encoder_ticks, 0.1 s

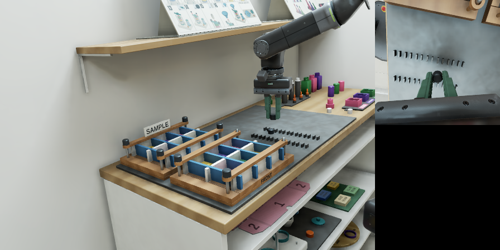R joints -34 23 89 0 67 87, 461 195 95, 1 0 -100, 80 60 0, 19. Torso joints 327. Base. Camera -386 845 414, 88 -36 -30, -40 -91 -9
1656,2315,3058,2045,2816,3041,19,327,0,0,2048

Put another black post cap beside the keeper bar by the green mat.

1585,2272,3101,2049,2816,3111,0,327,0,0,2048
